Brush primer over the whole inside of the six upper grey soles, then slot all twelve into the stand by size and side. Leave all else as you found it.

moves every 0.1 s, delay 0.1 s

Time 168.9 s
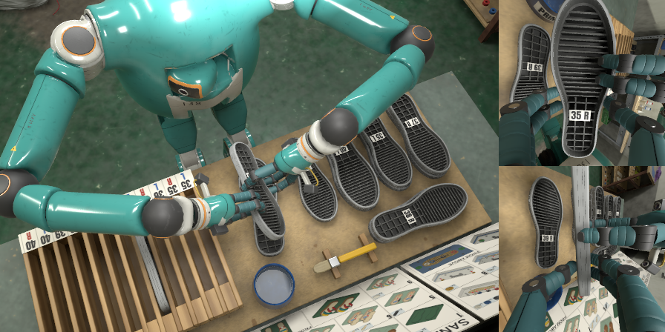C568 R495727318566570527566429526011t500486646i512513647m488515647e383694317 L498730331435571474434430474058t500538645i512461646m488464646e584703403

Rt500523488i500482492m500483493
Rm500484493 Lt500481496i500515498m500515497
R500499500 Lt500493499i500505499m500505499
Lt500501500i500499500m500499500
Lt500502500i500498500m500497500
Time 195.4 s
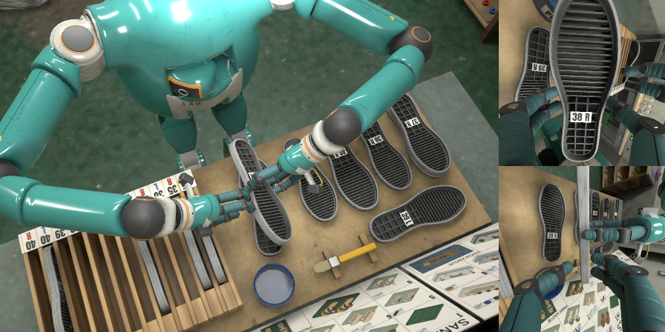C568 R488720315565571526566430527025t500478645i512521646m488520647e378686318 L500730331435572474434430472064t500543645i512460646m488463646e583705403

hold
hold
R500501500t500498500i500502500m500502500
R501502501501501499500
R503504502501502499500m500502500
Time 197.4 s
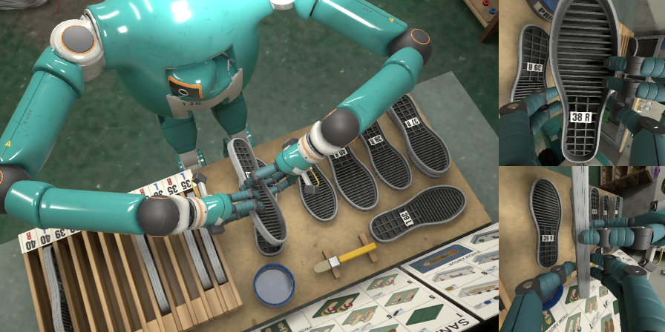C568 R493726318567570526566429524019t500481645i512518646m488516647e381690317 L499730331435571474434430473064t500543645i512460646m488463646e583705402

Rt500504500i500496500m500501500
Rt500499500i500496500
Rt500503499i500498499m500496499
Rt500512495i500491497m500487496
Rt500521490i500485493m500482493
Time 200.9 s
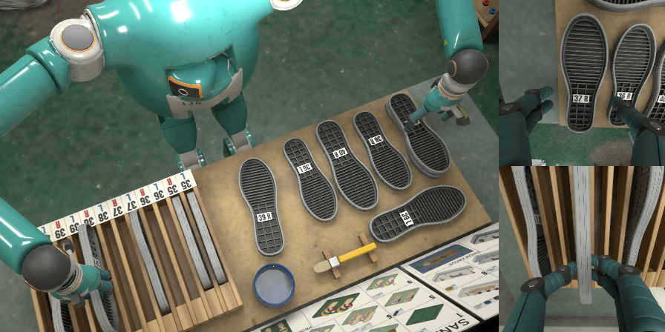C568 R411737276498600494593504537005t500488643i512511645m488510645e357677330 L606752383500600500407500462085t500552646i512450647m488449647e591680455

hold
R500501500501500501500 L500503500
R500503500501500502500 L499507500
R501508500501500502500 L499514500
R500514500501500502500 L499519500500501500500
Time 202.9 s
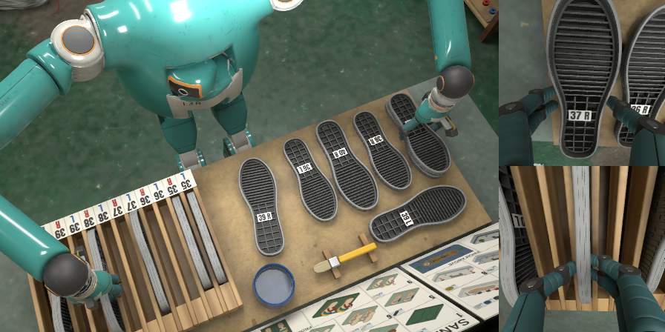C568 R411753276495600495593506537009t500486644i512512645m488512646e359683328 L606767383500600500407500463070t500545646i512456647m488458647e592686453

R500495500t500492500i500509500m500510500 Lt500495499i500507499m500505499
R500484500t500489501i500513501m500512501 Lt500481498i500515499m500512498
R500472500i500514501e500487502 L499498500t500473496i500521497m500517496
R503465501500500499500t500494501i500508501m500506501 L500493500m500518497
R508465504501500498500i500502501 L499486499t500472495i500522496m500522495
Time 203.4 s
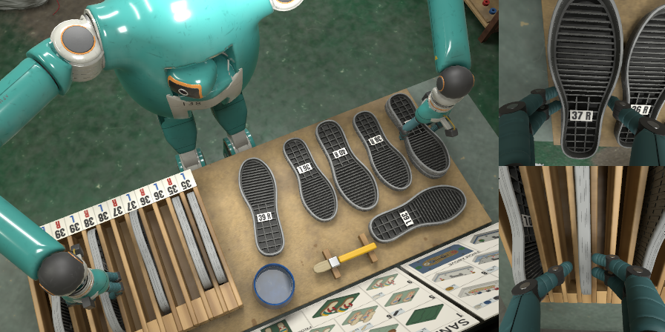C568 R411744276496600495593506537033t500475645i512526646m488524646e359679329 L606766384500600500407500463066t500545645i512460646m488463646e592685453

R522470512503500493500 L494477497499500501500i500523496m500522496
R537475519506500488500t500499500i500498500m500501500 L486471493499500503500
R548479525507500485500 L471473486498500506500
R554481527508500483500e509497495 L457479478497500509500
R556482529508499482500 L447483474496500511500
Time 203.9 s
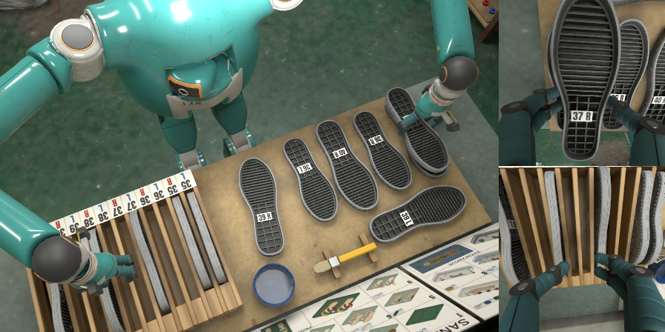C568 R426730284511599502592489537036t500473645i512526647m488526647e361677328 L599755380496600498407495463062t500544645i512463646m488465646e592682454

R556482529508499481500 L443484472496500511500e503508486
R555483529509500481500 L442486472496500511500e503509481
R556482528509500481500 L442485472495500512500
R556482529508500481500 L442485472495500512500
R555484529508500482500e514508492 L443486472495500512500
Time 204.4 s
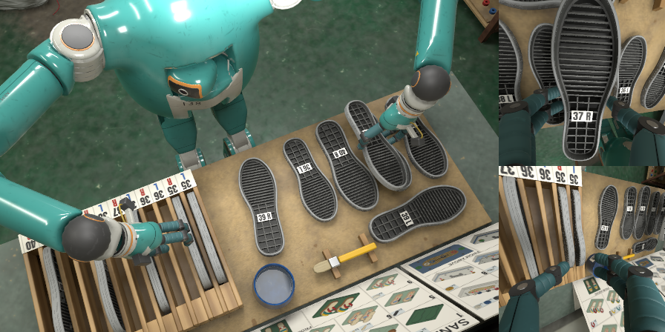C568 R461720302546587518580450533036t500473645i512526647m488526647e368679323 L565746364474596490411472464062t500543645i512463646m488466646e594688442

R553489527507500484500e517508491 L442486472495500512500
R549495524506500486500e518511491 L442485472495500512500
R537506518504500491500e517512492 L442486472496500512500
R525512511 L442485471496500512500
R514512506500500498500 L442486472495500512500
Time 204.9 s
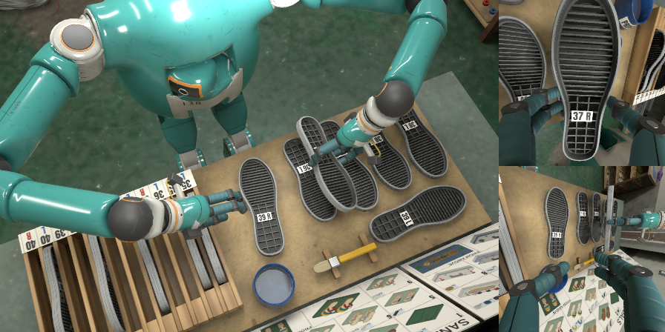C568 R485716314565572526567430526036t500473645i512526647m488526647e376683320 L536739350455588483418452467062t500543645i512463646m488466646e593696428

R505506502 L443486472495499512500
L444486473495499511500
L448488475495500510500
L462491482497500508500
R500500500 L477494489498500506500
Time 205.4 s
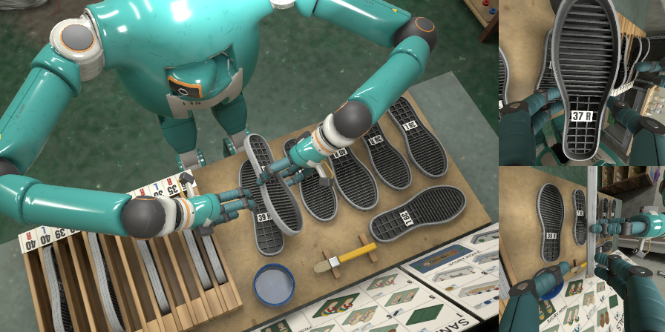C568 R488719315566571526566429526036t500473645i512526647m488526647e378685319 L505731335438575476430434472062t500543645i512463646m488466646e585704407

L489496495
L497499498
hold
hold
R500501500t500503500i500497500m500497500
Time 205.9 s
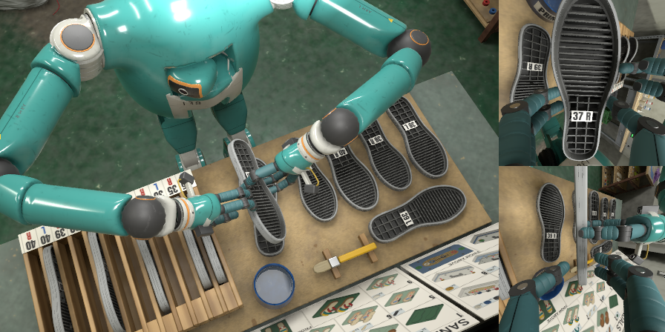C568 R488719315566571526566429526036t500473645i512526647m488526647e378685319 L499730331435571474434430473062t500543645i512463646m488466646e583706402

R501502501501501500500t500506499i500495499m500495499
R502504502502502499500t500502500i500497500m500497500
R504507502502502498500t500507498i500494499m500494499
R508510503501502499500t500499501i500500501m500500501
R511512505
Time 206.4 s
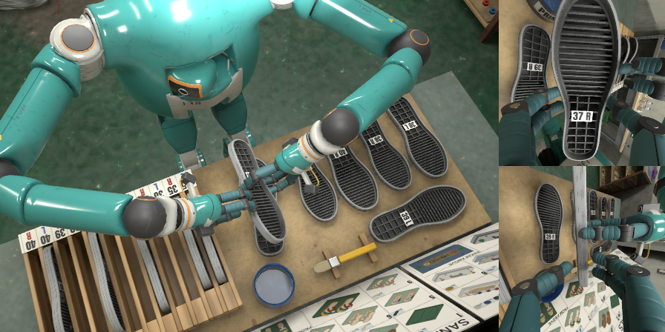C568 R490722316568569526565428523025t500479644i512521646m488521646e378687318 L499730331435571474434430473062t500543645i512463646m488466646e583706403

R510510504
R506507503i500501500
R503503501t500499500m500501500
hold
hold
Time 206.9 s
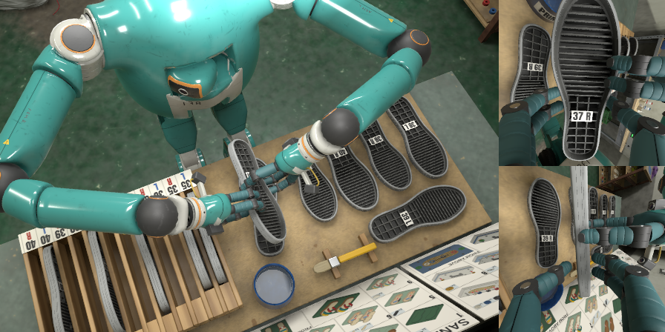C568 R493725318568569526565428523029t500476646i512522647m488522647e381689318 L499730331435571474434430473062t500543645i512463646m488466646e583706403

hold
Rt500505500i500495500m500494500
R500500500
Rt500505500i500495500m500494500
Rt500505500i500495500m500494500
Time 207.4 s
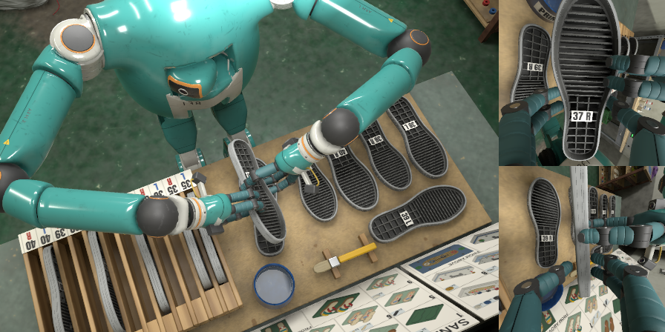C568 R493725318568569526565428523022t500480646i512519647m488518647e381689317 L499730331435571474434430473062t500543645i512463646m488466646e583706403

Rt500505500i500495500m500494500
Rt500505500i500495500m500493500
Rt500501500i500494500m500498499
Rt500509496i500493497m500492496
Rt500518491i500487494m500485493
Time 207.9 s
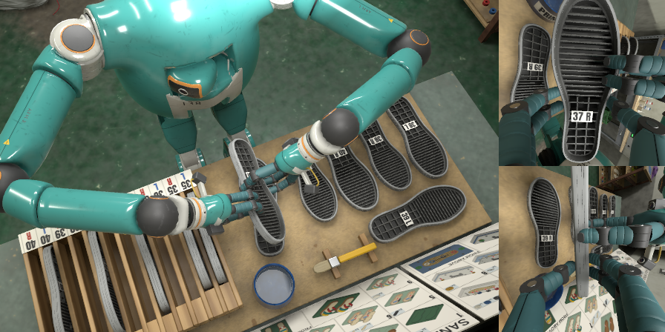C568 R493725318568569526565428523014t500483646i512514648m488514648e381689317 L499730331435571474434430473062t500543645i512463646m488466646e583706402

Rt500525487i500482491m500480491
R500500500i500483492
Rt500522489
Lt500479497i500514498m500514498
Lt500493500i500505500m500505500
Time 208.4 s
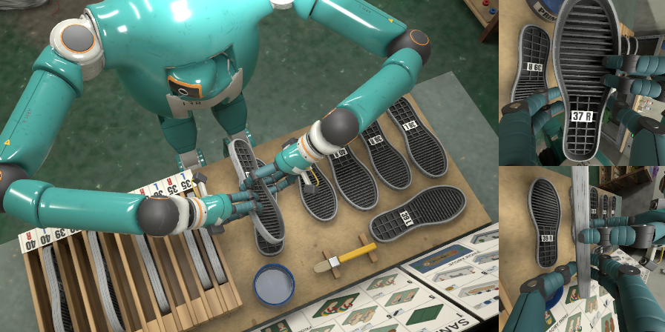C568 R493726318567569526566428523009t500487644i512513646m488513646e381689317 L499730331435571474434430474061t500543645i512463646m488466646e583706402

Lt500501500i500499500m500499500
L501499501t500502500i500498500m500498500
L502498501t500502500i500497500m500497500
R499499499 L507492503500500499500t500503500i500496500m500496500
R494499497500500501500 L513489505501501497500t500510500i500486500m500483500
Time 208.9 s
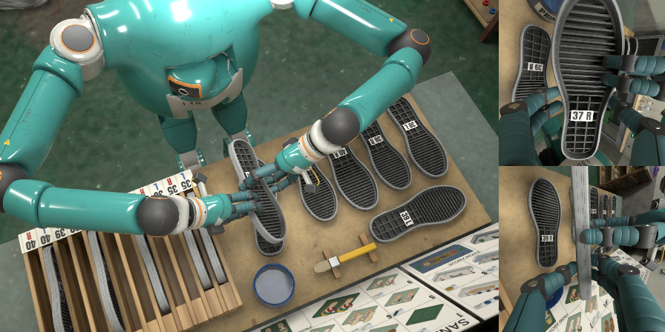C568 R493726318567569526566428523006t500488644i512511645m488511646e381689317 L499729332435571474434430474068t500548645i512461647m488463646e583706403

R479499490497500507500 L511502505504503489500t500511500i500488500m500483500
R464498482494500512500e486481506 L505522503506505480500t500505500m500488500
R452497475492500516500e483476508 L498537501508507472500t500498500m500497500
R446496472491499519500e485478508 L495546500509508468500i500499500
R444497471491499520500e487481508 L494547499509507468500m500501500
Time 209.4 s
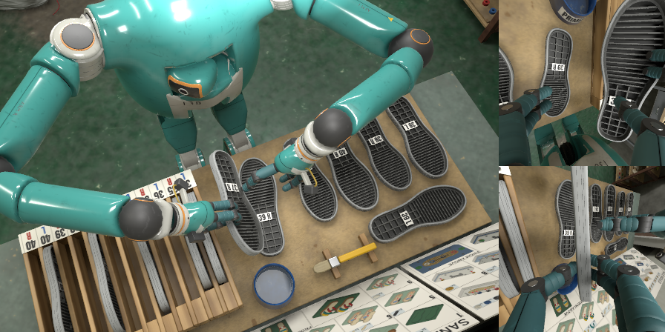C568 R476725309553583518578444529005t500488644i512510645m488510645e374680321 L503739334461591487413459474090t500555646i512448647m488447647e576699391

R444496471491500520500e487482509 L494543500508506471500
R444496471491500520500 L496532500506505478500
R444497471491500520500 L497521500504503486500
R445498472491500520500 L499510500501501493500
R449500473491499519500
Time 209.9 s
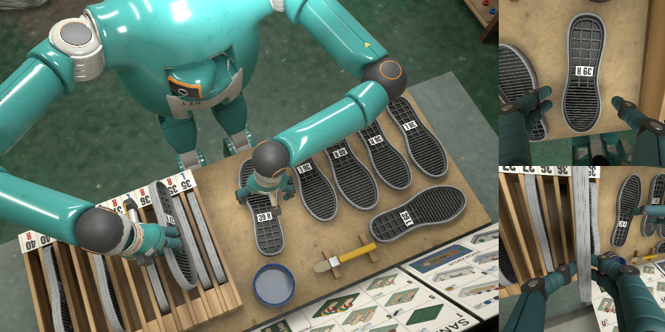C568 R445724293519598503592481536005t500488644i512511645m488510645e367673325 L502757334500600500402500480088t500553646i512448647m488448647e562698377

R459507478493499515500e495495504
R471517484495500511500
R484524491497500506500
R495529497499500503500
R500523500
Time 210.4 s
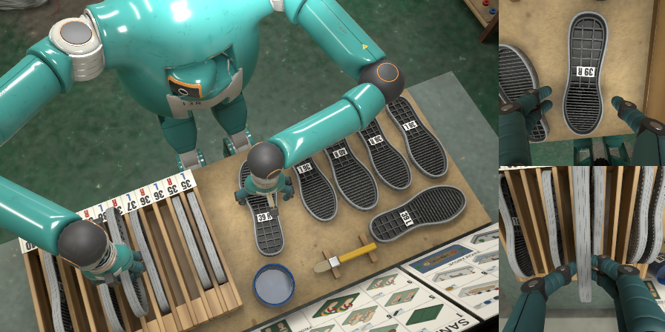C568 R428732284499600493593504537005t500488644i512511645m488510645e365674326 L502757334501600500402501480088t500553646i512448647m488448647e562698377

R501515501
R500507501
hold
hold
R500499500
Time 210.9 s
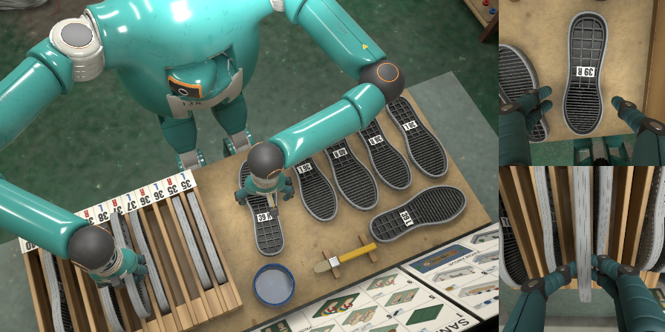C568 R428738284498600493593504537005t500488644i512511645m488510645e365676326 L502757334500600500402500480088t500553646i512448647m488448647e562698377

L500501500
R500501500501500501500 L500503500
R500503500501500502500 L499507500
R499509500501500502500 L499513499
R499515500501500502500 L500519499
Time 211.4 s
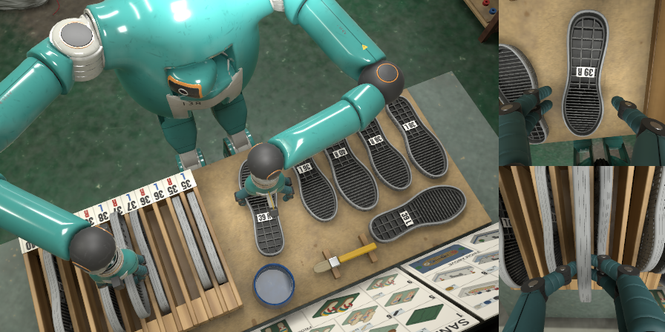C568 R428738284497600494593505537005t500488644i512511645m488510645e366676325 L502758334500600500402500480088t500553646i512448647m488448647e562699377

R500520500 L500521500
R501522500 L500521500
R500522501 L500518500
R500520500 L500514500
R500515500 L500509500
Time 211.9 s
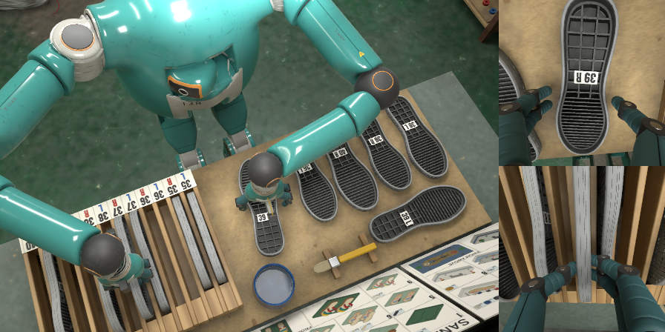C568 R427749284495600495593507537005t500488644i512511645m488510645e367681324 L502769333500600500402500480088t500553646i512448647m488448647e562705377

R500509500 L500504500
hold
hold
hold
Rt500510495i500493497m500492497 L500500500t500493500i500508500m500508500
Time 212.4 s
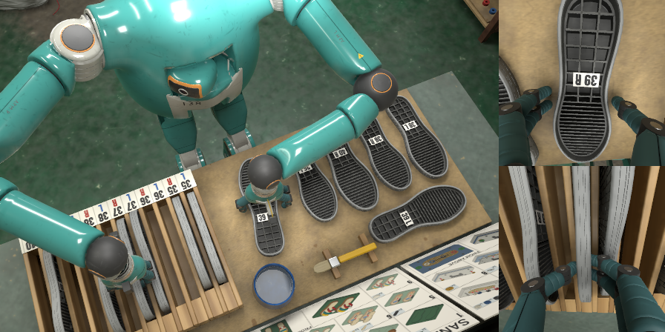C568 R427753284495600495593507537005t500488644i512511645m488510645e367683324 L502771333500600500402500480088t500553646i512448647m488448647e561706377

Rt500501500i500499500m500499500 L500501500t500489500i500512500m500511500
Rt500499500i500501500m500501500 Li500512500m500511500
Rt500498500i500503500m500503500 Lt500501500i500512500m500506500
R500499500t500497500i500504500m500504500 Lt500501500i500502500m500503500
R500496500t500494500i500507500m500508500e501495500 Lt500489499i500508499m500510499
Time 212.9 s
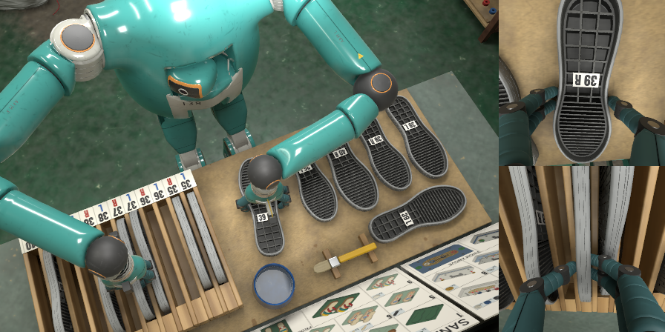C568 R427753284495600495593507537010t500485644i512513646m488513646e367683324 L502771333500600500402500480074t500549646i512459647m488455647e561706377

R500486500t500494501i500508501m500508501e499490502 Lt500477497i500513498m500515498
R500475500i500507501 L500499500t500474497i500516498m500518498
R501467501t500497501 L500496500t500471495i500521496m500522497
R503465504501500499500i500501500m500501500 L500490500i500522496m500523497
R511468513503500494500 L500478499500500502500
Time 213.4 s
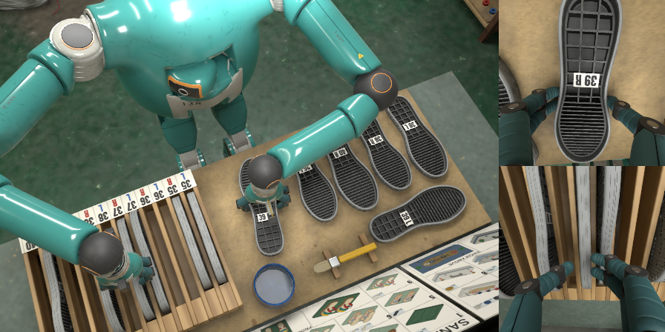C568 R428744284495600494593507537025t500479645i512522646m488520647e367678324 L502771333500600500402500480068t500544645i512460647m488457646e561706377

R521472524505499489500i500499500 L500467499499499506500
R531476535507499484500 L500460498496497514500
R537478541508500481500e492495506 L501457498494495521500
R540479544509500480500e492495506 L501456497492493528500
R541479545510500479500 L501456496491492531500e533504539
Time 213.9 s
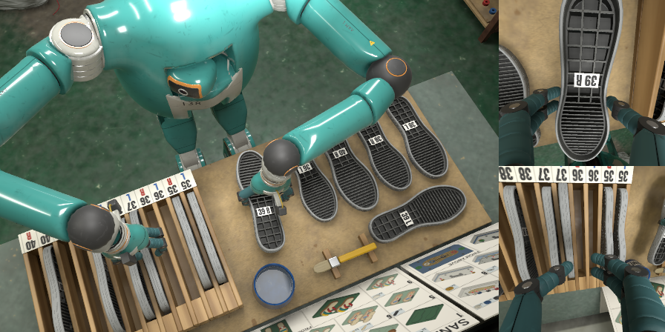C568 R441729298517598504591482537026t500478646i512521646m488521647e363674327 L501754333482598494405481477065t500543645i512462646m488459647e569701383

R541480545510500479500 L501458496491492531500e528507538
R540480544510500479500 L500462496492493528500
R540481544510499479500 L500473498494495521500
R540483542509499480500 L500484498496497512500
R537493536507500484500 L499493499499499506500
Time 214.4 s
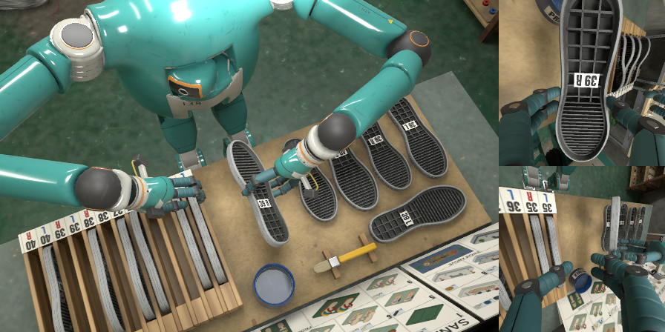C568 R466717325555581522575441530026t500478646i512521646m488521647e361676328 L500732330437573475432432473065t500543645i512462646m488459647e583705402

R533504527505500489500e512507491 L499498500500500502500
R524510517503500494500 L500500500
R515511508
R507507503
hold
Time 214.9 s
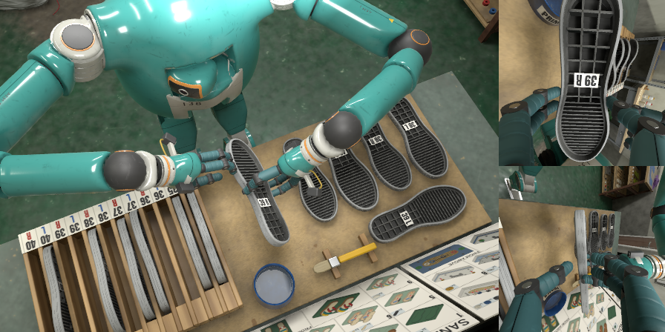C568 R480719336566571526566429526026t500478646i512521646m488521647e367679324 L500731330435571474434430473065t500543645i512462646m488459647e583706403

hold
R500501499t500498500i500502500m500502500
R502503499
R504506500501499499500t500498500
R506508501
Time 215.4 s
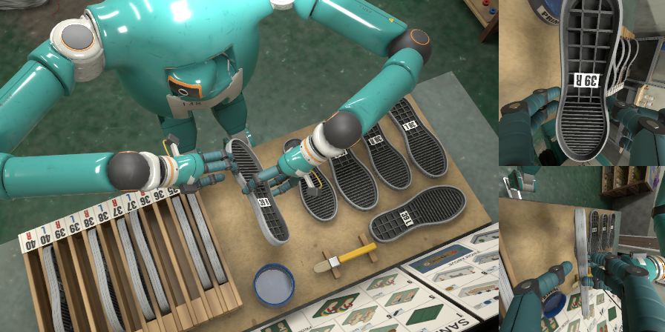C568 R480720336566571526566429526028t500477646i512522647m488522647e367679324 L500731330435571474434430473065t500543645i512462646m488459647e583706403

R510510503500499499500
R512512504
R510510504
R506506503
hold
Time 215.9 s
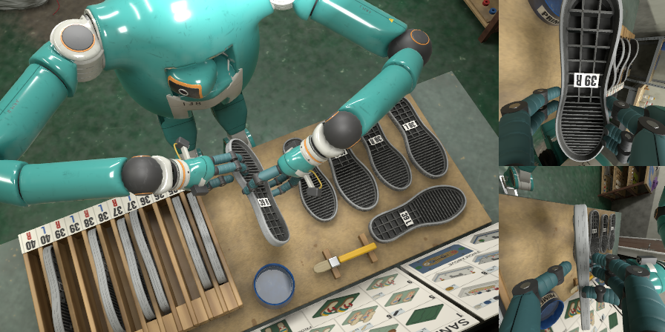C568 R485725338566570528564428527030t500476646i512523647m488523647e372682321 L500731330435571474434430473065t500543645i512462646m488459647e583706403

R500501500
hold
hold
R501501500t500505500i500496500m500496500
Rt500506500i500495500m500495500
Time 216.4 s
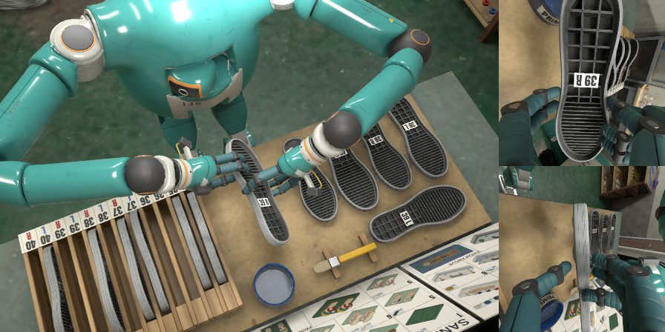C568 R485726338566570527564428527030t500476646i512523647m488523647e372683321 L500731330435571474434430473065t500543645i512462646m488459647e583706403

Rm500495500
Rt500506500i500495500m500495500
Rt500506500i500495500m500495500
Rt500506500i500495500m500495500
Rt500501500i500495500m500499500
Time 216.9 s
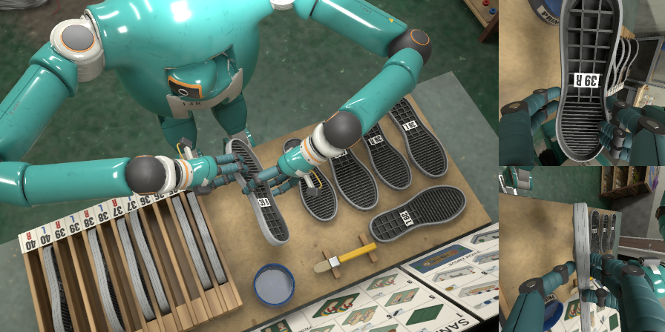C568 R486726338566570528564428527015t500484646i512516647m488517647e373683321 L500731330435571474434430473065t500543645i512462646m488459647e583706403

Rt500505498i500497499m500496499
Rt500514494i500491496m500489496
Rt500523488i500485493m500482492
Rt500525487i500482492m500481491
Rm500481492
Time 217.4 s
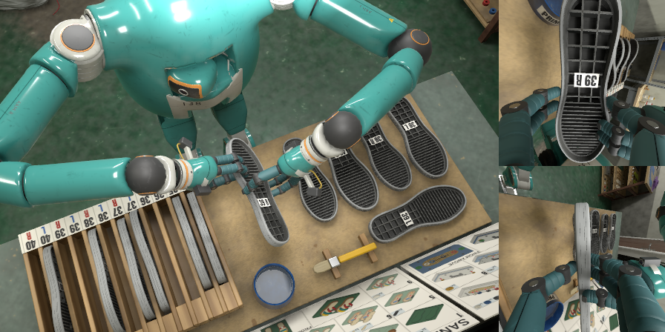C568 R486726338566570527564428527009t500488645i512513646m488514646e373683321 L500731330435571474434430473065t500543645i512462646m488459647e583706402

hold
Rt500522489
Lt500487499i500510499m500510499
Lt500501500i500499500m500499500
L501499500t500501500i500498500m500498500
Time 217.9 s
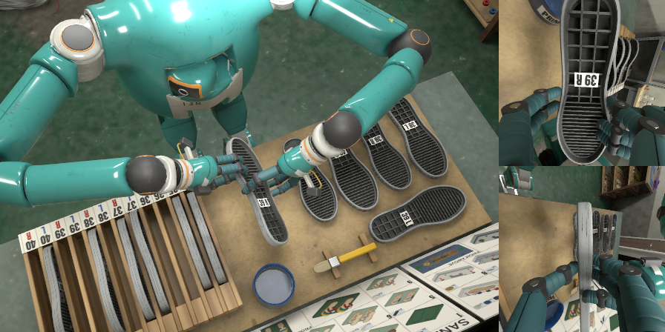C568 R486726338566570527565429527007t500489644i512513646m488514646e373683321 L500731330435572474434430472065t500544645i512463646m488460646e583706402

Lt500502500i500497500m500497500
R498499500 L506495503500500499500t500502500i500497500m500497500
R495499498500500501500 L516488508501500498500t500502500i500497500m500497500
R482499491499500504500 L526495516503500492500t500501500m500497500
R463497481497500508500 L531516525507501482500t500499500i500495500
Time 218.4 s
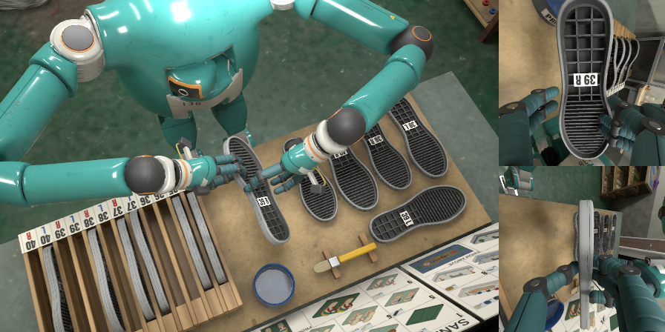C568 R485726337565570528565429527005t500490644i512512645m488511646e372682321 L503728332436573475433431472073t500548645i512459646m488456646e584704404

R447496473496500512500e469484519 L533534530510501475500
R441495470495500514500e468481522 L534542532512501471500
R439495469494500515500e474484521 L534544532512500471500
R439495469494499515500e476489520 L533544531511500472500
R439495469495499515500e479490519 L528537526509501476500
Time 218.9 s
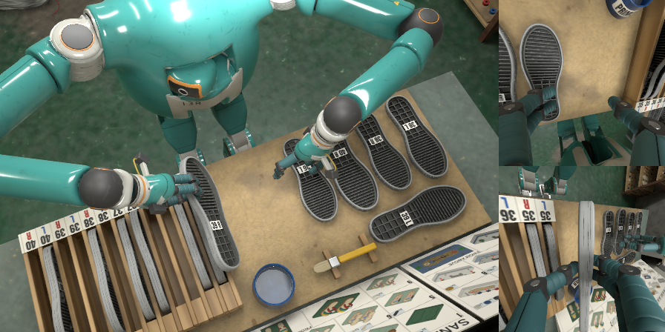C568 R454724322547586520580449532005t500490644i512512646m488511646e355674333 L524748349479597492410477463076t500548645i512454646m488454646e587697409

R439495469495500515500e482490518 L519525517506501483500
R439496468495500515500e485492516 L510513509504500491500
R439496468494500515500e488494513 L503506504502500496500
R439495468494500515500e490495512
R439496469495500515500e492496510
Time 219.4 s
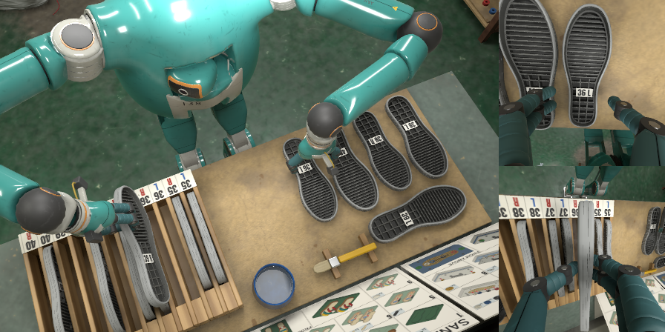C568 R421722305522597512590475536005t500490644i512512646m488511646e347670341 L532757356501600500407501463076t500548645i512454646m488454646e586697407

R440498469495499515500 L500500500
R441498469494500515500 L500499500
R450504474495500513500
R464514482496500510500
R479524489497500506500
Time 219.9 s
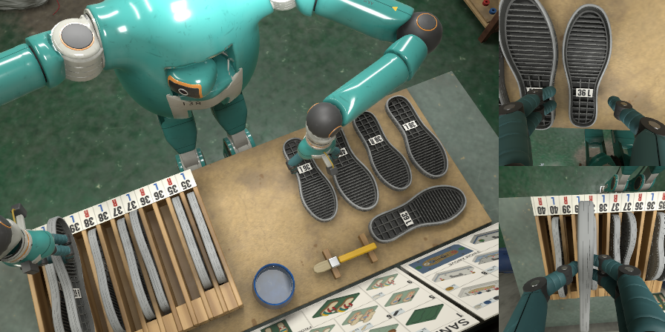C568 R393721291500600505593498537005t500490645i512512646m488511646e344670344 L532757356500600500407501463076t500548645i512454646m488454646e586697407

R491531495
R498530498
R501522500
R501511500
R500504500
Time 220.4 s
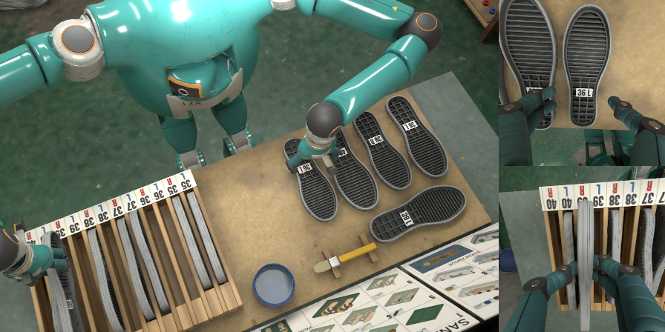C568 R387735288495600502593504538005t500490645i512512645m488511646e344673344 L532757356500600500407501463076t500548645i512454646m488454646e586697407

hold
hold
hold
R499499500499499500500 L500509496
R498500501498498500500 L501519493
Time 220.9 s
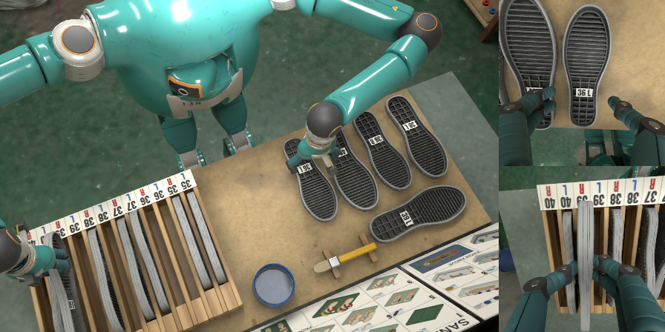C568 R387737288495600502593504538005t500490645i512512645m488511646e343673344 L532757356500600500407501463076t500548645i512454646m488454646e586697407

R498507501498497499500 L501523495
R499514500 L500523499
R499520500499499500500 L500520500
R500523500 L500516500
R500524501 L500510500
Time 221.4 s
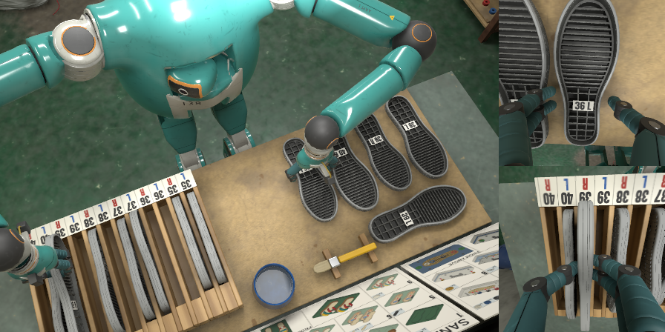C568 R387742288495600500591505541005t500490645i512512645m488511646e342674345 L532768354500600501407501463076t500548645i512454646m488454646e585704406

R500522500 L500505500
R500516500
R500509500 L500500500
hold
R500501500
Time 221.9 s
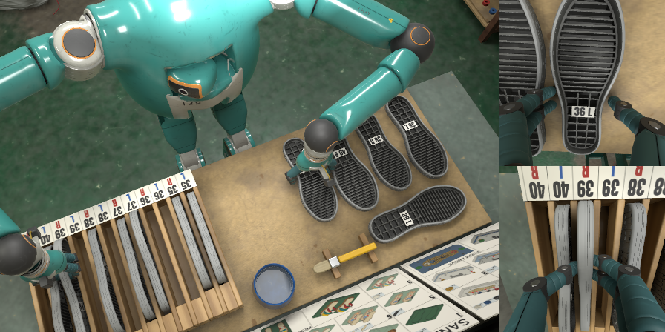C568 R386752288495600500591505541005t500490645i512512645m488511646e343677344 L532771354500600500407501463076t500548645i512454646m488454646e585705406

hold
hold
R500499500t500515493i500487495m500488495 L500501500t500495500i500504500m500504500
Rt500505498i500496499m500496499 Lt500488500i500512500m500512500
Rt500499500i500501500m500501500 Lt500488500i500512500m500512500
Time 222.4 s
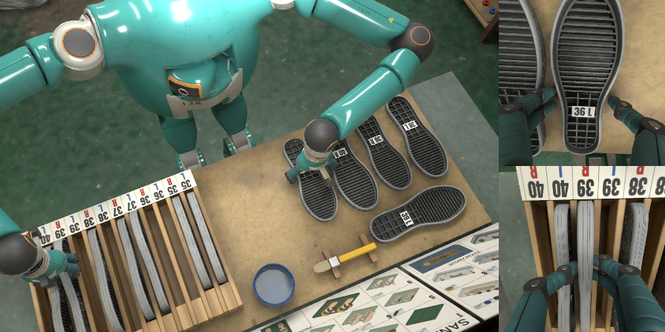C568 R386752288495600500591505541006t500489645i512512646m488512646e343677344 L532771354500600500407501463072t500545645i512456646m488456646e585705406

R500499500t500498500i500502500m500502500 Lt500501500i500499500m500512500
R500499500t500497500i500503500m500503500 Lt500495500i500504500m500502500
R500496500t500497500i500504500m500504500 Lt500484498i500511499m500508499
R500486500t500492500i500508500m500507500 Lt500473495i500518498m500514498
R501475500i500505500m500508499 Lt500472494i500520497m500518497
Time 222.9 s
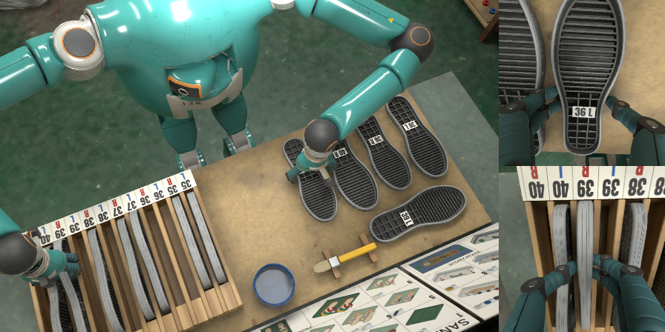C568 R386752288495600500591505541013t500486645i512515646m488515647e343677344 L532771354500600500407501463065t500543646i512459647m488462647e585705406

R502467501501500499500m500507499 L500496500t500472493i500522496m500521496
R506466502501500498500i500501501m500502500 L500490500t500474494i500523496
R521471505502500495500e504492498 L497478498499500502500m500521496e501496501
R537477509504500492500m500498501e508494492 L493469496498500505500e503485501
R550482513505501489500t500499500 L484464489496500511500
